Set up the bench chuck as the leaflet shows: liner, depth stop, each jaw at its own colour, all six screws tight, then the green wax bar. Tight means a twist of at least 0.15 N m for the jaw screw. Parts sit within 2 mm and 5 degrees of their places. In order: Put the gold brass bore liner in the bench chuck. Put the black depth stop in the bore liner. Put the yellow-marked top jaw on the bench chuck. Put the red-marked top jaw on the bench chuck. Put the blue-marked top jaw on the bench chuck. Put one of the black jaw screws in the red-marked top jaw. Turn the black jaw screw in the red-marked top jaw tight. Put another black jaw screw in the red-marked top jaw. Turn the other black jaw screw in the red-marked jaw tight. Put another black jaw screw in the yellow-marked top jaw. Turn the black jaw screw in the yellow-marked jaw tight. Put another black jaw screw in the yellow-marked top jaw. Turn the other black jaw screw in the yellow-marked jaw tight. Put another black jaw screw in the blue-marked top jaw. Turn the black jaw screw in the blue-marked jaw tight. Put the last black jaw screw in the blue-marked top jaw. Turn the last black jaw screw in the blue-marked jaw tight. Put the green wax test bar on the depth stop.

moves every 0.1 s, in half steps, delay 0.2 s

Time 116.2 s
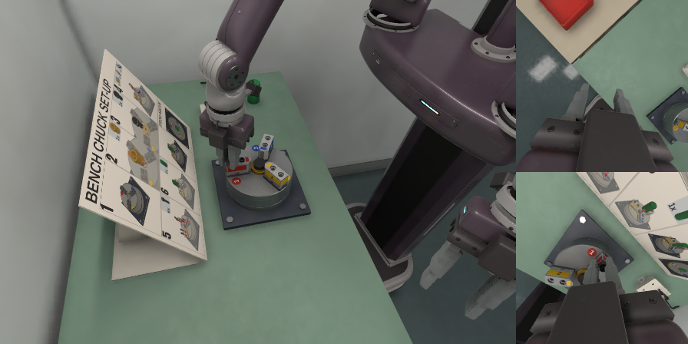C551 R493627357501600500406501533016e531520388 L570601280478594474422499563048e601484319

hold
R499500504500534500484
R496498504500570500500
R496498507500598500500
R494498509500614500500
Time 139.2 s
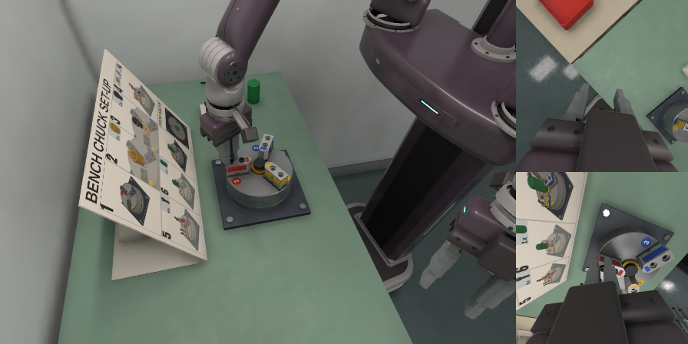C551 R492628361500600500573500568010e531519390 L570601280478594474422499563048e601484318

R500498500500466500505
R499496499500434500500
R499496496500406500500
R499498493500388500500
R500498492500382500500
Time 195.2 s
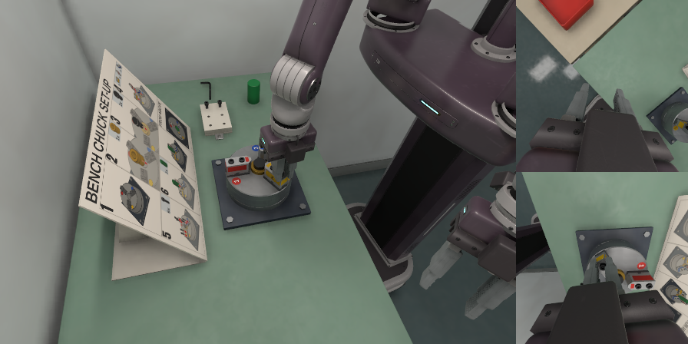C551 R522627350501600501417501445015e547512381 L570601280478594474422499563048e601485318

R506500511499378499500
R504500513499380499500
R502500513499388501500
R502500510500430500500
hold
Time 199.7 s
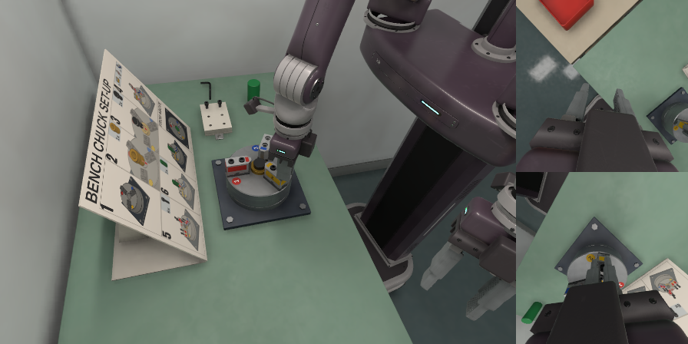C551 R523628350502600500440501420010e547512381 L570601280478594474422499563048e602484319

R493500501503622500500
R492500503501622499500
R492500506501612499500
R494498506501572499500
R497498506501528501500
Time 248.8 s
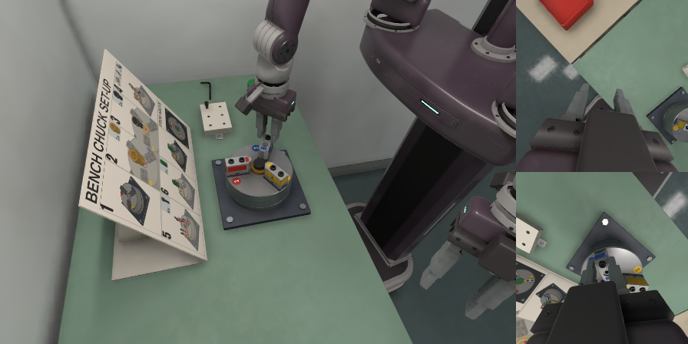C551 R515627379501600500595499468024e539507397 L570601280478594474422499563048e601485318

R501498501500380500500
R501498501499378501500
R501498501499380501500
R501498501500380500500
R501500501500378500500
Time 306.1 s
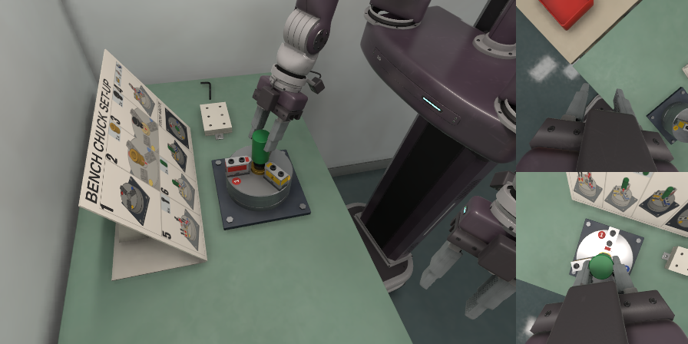C551 R510618363471592474434500575039e548502397 L570601280478594474422499563048e601484318

R501508504
R503510503
R501510501
R501506501
R501498501
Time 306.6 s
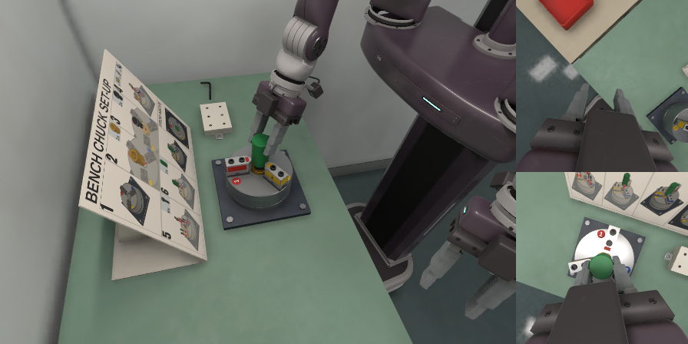C551 R510621364471592474434500575039e547504396 L570601280478594474422499563048e601484318

hold
hold
hold
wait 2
R501498501500500500521
hold
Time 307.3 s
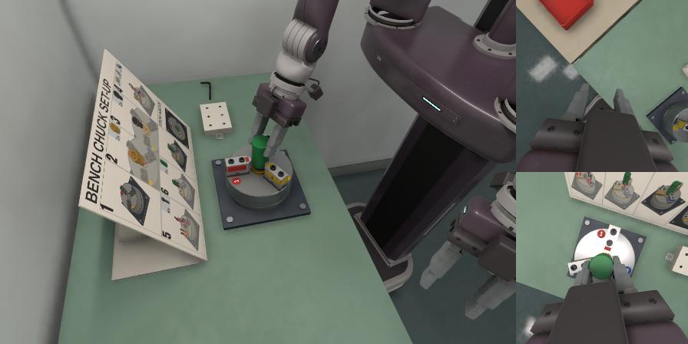C551 R510621363471592474434500575039e547504396 L570601280478594474422499563048e601484318

hold
hold
hold
R501490504
R501478504
R501462504
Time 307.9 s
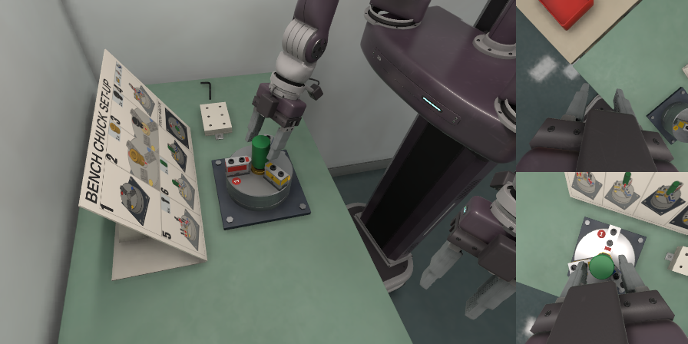C551 R510621363471592474433500575060e547504396 L570601280478594474422499563048e601484318

R504448507
R506438525500504500500e524450529 Le501500501
R510434549500510500500e529442542 Le503500503
R512442559501512499500
R510452561501512499500
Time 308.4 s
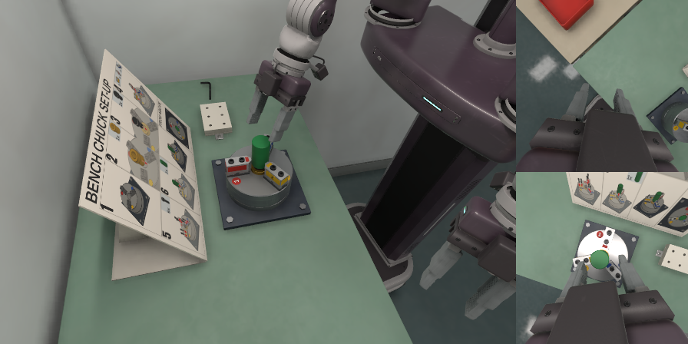C551 R511607368470592475436500577060e554492404 L570602280478594474422499563048e601484318

R510462555501510499500
R509472548501510499500
R505488535501508499500
R502502524
R499506516501502499500
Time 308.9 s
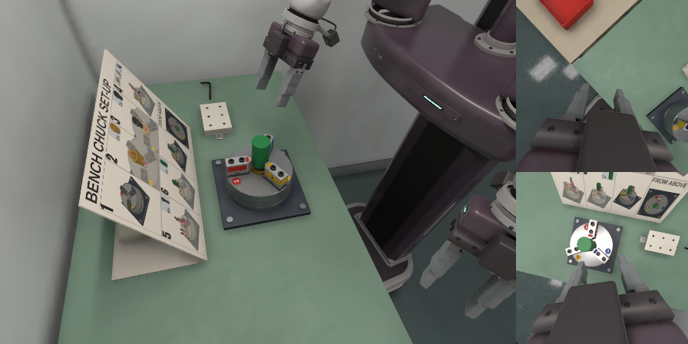C551 R514598380469592478443500582060e560485412 L570601280478594474422499563048e601484318

R500502508
Re490494496
Re490494496
hold
hold
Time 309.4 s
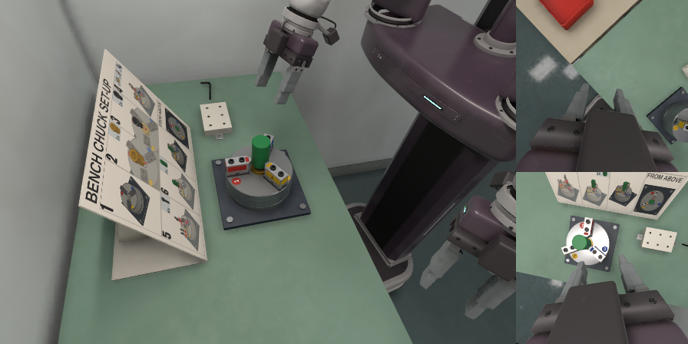C551 R514599382469593479444500583060e560485413 L570601280478594474422499563048e601484318

hold
hold
hold
hold
hold
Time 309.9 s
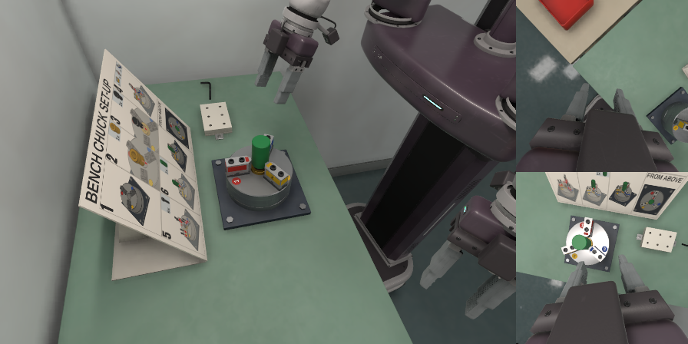C551 R514599382469593479444500583060e560485413 L570601280478594474422499563048e601484318

done
